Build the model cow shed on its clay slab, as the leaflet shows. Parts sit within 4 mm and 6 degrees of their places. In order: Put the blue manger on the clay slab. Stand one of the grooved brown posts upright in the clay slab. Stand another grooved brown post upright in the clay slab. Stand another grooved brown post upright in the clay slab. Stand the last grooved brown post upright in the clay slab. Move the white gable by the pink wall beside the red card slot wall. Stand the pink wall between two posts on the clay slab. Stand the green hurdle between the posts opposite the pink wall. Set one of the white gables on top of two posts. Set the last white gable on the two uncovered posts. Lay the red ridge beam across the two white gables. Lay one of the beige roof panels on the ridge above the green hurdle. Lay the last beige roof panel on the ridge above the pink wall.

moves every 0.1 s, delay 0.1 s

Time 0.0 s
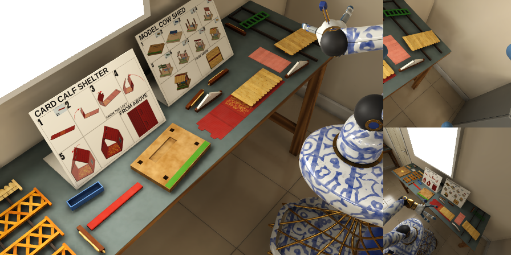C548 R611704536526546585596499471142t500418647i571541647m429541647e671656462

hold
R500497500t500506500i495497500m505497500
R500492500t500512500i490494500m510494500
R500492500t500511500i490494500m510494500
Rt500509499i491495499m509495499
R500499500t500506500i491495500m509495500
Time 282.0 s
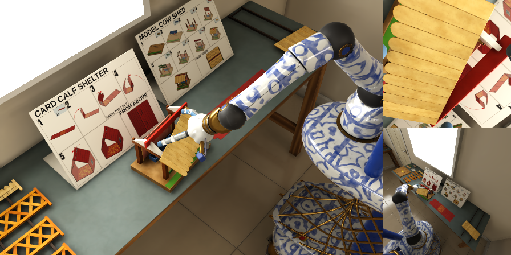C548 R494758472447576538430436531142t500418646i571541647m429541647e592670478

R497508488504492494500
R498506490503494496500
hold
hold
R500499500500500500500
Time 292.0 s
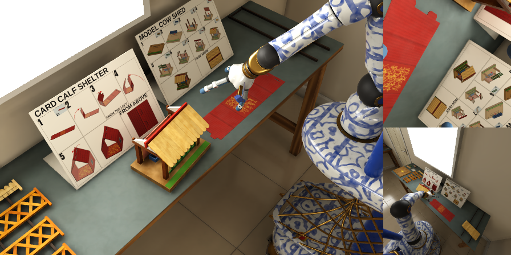C548 R531755525455584532436445554142t500418647i571541647m429541647e622651498

R533507552496502494500
R533507552496502495500
R534508552496502495500
R534508553496502494500
R534509553497502494500
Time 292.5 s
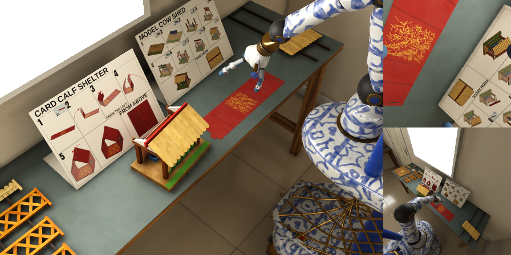C548 R549759551464590525434457561142t500418647i571541647m429541647e628650506

R534509552497501495500
R534509552497501495500
R534509552496502494500
R534510552496502494500
R534510552497502495500
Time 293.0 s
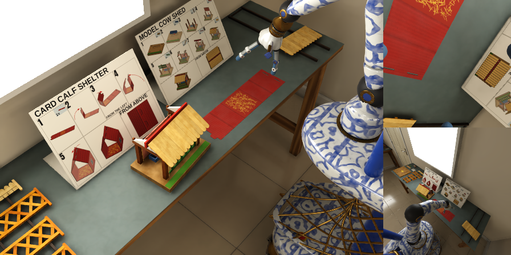C548 R567764577473595518432468566142t500418647i571541647m429541647e627652517

R534510552497502495500
R534510551497502494500
R533511551497502494500
R533511551497502495500
R533512551497503495500
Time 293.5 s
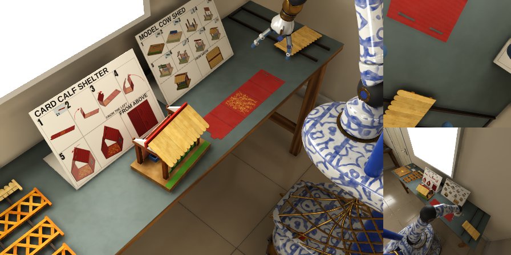C548 R585769604482598512432479570142t500418647i571541647m429541647e625658535

R533512550497503495500
R533513550498502495500
R533514550498502496500
R533516550498502496500
R532518549498502495500
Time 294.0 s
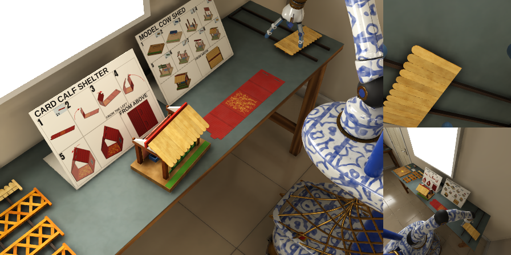C548 R603776629491599506433489574142t500418647i571541647m429541647e625672554

R529521545498502495500
R525524539499502496500
R519523528
R511520517500501499500
R505511508
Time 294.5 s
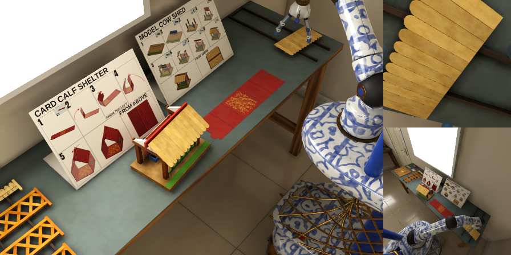C548 R616788649497600503435496576142t500418647i571541647m429541647e628692571

hold
hold
hold
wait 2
R499501499
R500503498
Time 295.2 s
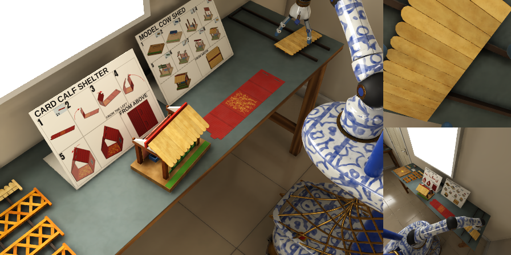C548 R617790650497600503435496576142t500418647i571541647m429541647e628696573

R500504496499500500500
R500504496499500499500
R500504496499500499500
R500505496
R500505497
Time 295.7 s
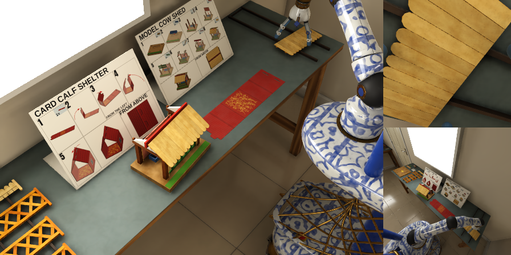C548 R617792648498600502435498576142t500418647i571541647m429541647e628696573

R500505499
R500505500
R500505500
R500505500
R500505500
